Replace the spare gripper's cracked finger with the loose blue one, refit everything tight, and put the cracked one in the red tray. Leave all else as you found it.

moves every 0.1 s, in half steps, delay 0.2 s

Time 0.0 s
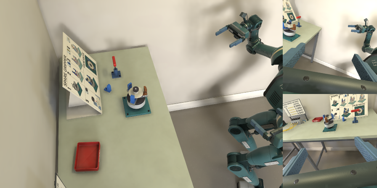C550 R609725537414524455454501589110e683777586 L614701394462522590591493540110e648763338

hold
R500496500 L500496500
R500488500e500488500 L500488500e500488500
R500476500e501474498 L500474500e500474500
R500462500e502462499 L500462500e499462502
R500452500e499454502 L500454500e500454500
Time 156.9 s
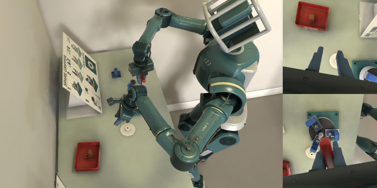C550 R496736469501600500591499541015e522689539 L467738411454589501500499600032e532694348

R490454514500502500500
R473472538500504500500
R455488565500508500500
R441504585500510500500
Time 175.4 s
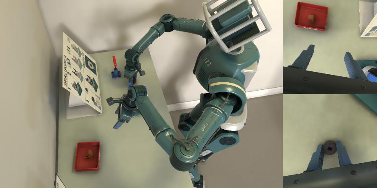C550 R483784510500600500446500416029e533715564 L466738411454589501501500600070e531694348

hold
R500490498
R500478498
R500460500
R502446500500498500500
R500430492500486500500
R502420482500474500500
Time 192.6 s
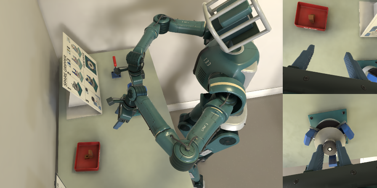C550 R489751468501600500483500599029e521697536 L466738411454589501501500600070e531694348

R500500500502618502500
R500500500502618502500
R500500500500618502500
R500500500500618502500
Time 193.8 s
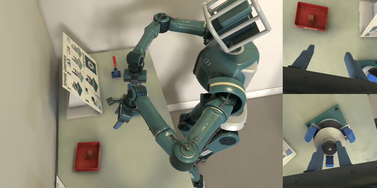C550 R489751468501600500600499493029e521695536 L466738411454589501501500600070e531694348

hold
R498500500500492500500
R500500500500452500500
R500500500502410500500
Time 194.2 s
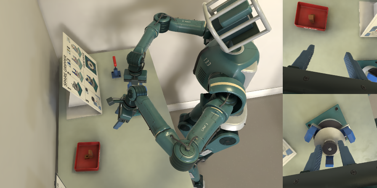C550 R489751468500600500600500493038e521695536 L466738411454589501501500600070e531694348

R500500500502388500500
R500500500500386498500
R500500500500384498500
R500500500500384500500
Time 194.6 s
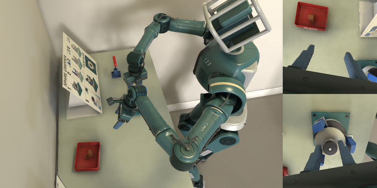C550 R489751468500600500584500554038e521696536 L466738411454589501501500600070e531694348

R500500500500384500500
R500500500502384500500
R500500500502384500500
R500500500500384500500
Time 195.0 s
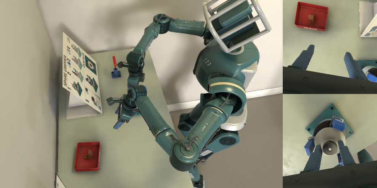C550 R489751468500600500516500599038e521697536 L466738411454589501501500600070e531694348

R500500500500382500500
R500500500500382500500
R500500500500384498500
R500500500500386498500
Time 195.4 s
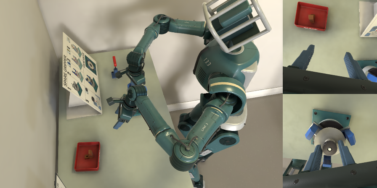C550 R489751468500600500436500577038e521697536 L466738411454589501501500600070e531694348

R500500500500384500500
R500500500500382500500
R500500500500384500500
R500500500502384500500
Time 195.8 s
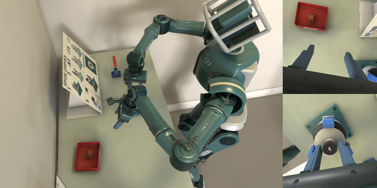C550 R489751468500600500400500503038e521698536 L466738411454589501501500600070e531694348

R500500500502384500500
R500500500500384500500
R500500500500384498500
R500500500500384498500
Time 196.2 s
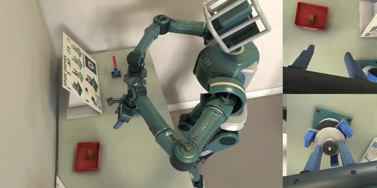C550 R489751468500600500431500427038e521698536 L466738411454589501501500600070e531694348

R500500498502384500500
R500500500502382500500
R500500500500384500500
R500500500500392498479
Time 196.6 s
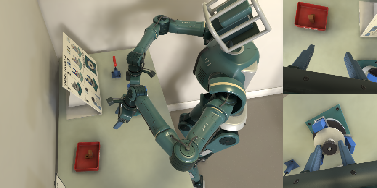C550 R489751468500600500508500400038e521698536 L466738411454589501501500600070e531694348

R500502500500432500500
R500500500500472500500
hold
R502500500502508500500
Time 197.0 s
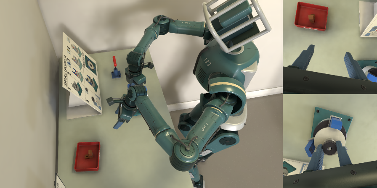C550 R489751468500600499565500424029e521699536 L466738411454589501501500600070e531694348

R502500500500544500500
R502500500500584500500
R502500500500606500500
R502500500500612500500
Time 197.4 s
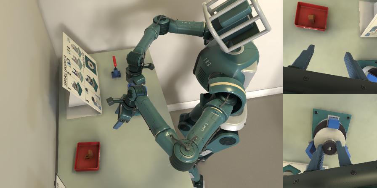C550 R489751468500600500549500413029e521699536 L466738411454589501501500600070e531694348

R502500500500612500500
R502500500500612500500
R502500500500612502500
R502500500500612502500
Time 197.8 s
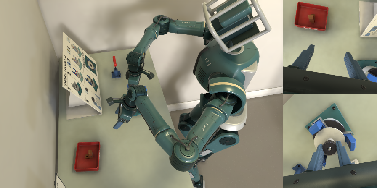C550 R489751468500600500472500404029e521698536 L466738411454589501501500600070e531694348

R502500500500612502500
R500500498500610502500
R500500498500612502500
R500500498500610502500
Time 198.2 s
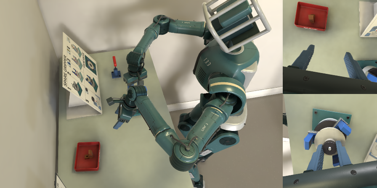C550 R489751468500600500411500454029e521698536 L466738411454589501501500600070e531694348

R500500498500610502500
R500500498500610502500
R500500498500610502500
R500500498500602502500
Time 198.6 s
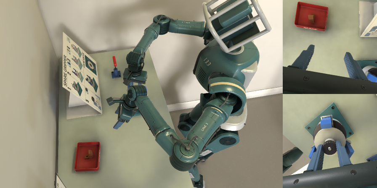C550 R489752468501600500405501532029e521698535 L466738411454589501501500600070e531694348

R500500498500566502500
R498500500500526502500
hold
hold
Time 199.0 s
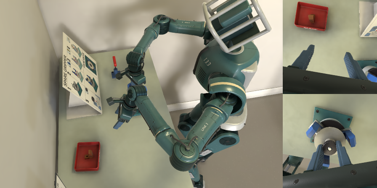C550 R489752468501600500439501579029e521698536 L466738411454589501501500600070e531694348

R498500500500518502500
R498500498500536502500
R498500500500544502500
R498500500500544502500
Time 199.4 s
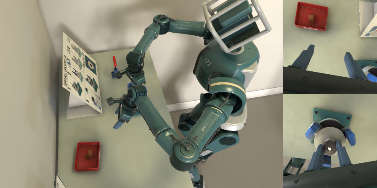C550 R489752468501600500446501584029e521698536 L466738411454589501501500600070e531694348

R498500500502544502500
R498500500502544502500
R498500500502544502500
R498500500502544502500
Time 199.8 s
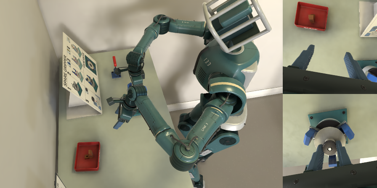C550 R489752468501600500476501597029e521697536 L466738411454589501501500600070e531694348

R498500500502544502500
R498500500502544502500
R498500500502544502500
R498500500502542502500
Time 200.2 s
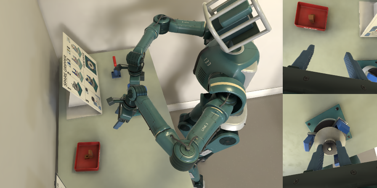C550 R489752468501600499507501600029e521697536 L466738411454589501501500600070e531694348

R498500500502534502500
R498500500500524502500
R500500500500494500500
hold
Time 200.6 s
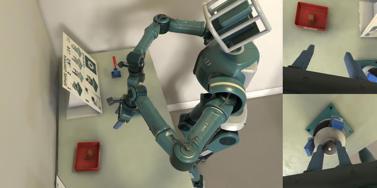C550 R489752468500600500531500595029e521697536 L466738411454589501501500600070e531694348

hold
hold
hold
R500500500500496500515
hold
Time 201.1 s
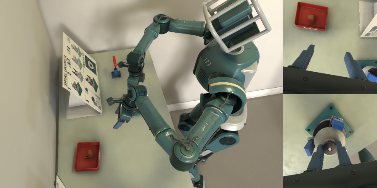C550 R489752468500600500529500596029e521697536 L466738411454589501501500600070e531694348

hold
hold
hold
hold
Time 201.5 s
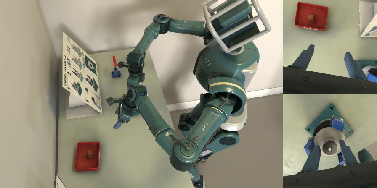C550 R489752468500600500527500596044e521697536 L466738411454589501501500600070e531694348

R500490500
R500478500
R500462500
R500454502500500500526
R492454514500498504500
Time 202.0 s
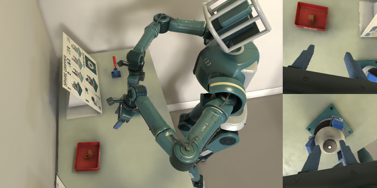C550 R489749468500600500527500596044e521696536 L466738411454589501501500600070e531694348

R480462532500494510500
R463476565500490518500
R449490589500486526500
R440498605502482532500
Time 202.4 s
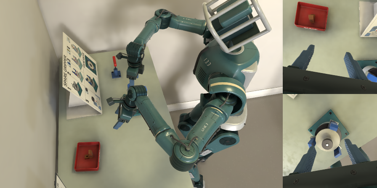C550 R486740472495600500524501597070e522691538 L466738411454589501501500600070e531694348

R438498607505480534500
R438496607505482534500
R438496607505482534500
R442498607506484532500
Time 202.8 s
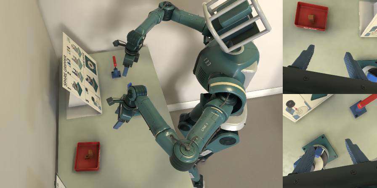C550 R473739494472596499511504599070e527690556 L466738411454589501501500600070e531694348

R445498599508486530500
R457498577506488524500
R471498550504492518500
R484498526502496510500
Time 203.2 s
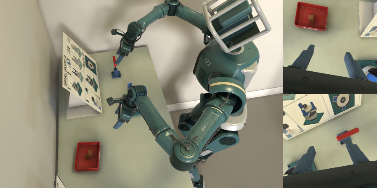C550 R461738515451587499499501600070e536693571 L466738411454589501501500600070e531694348

hold
hold
hold
hold
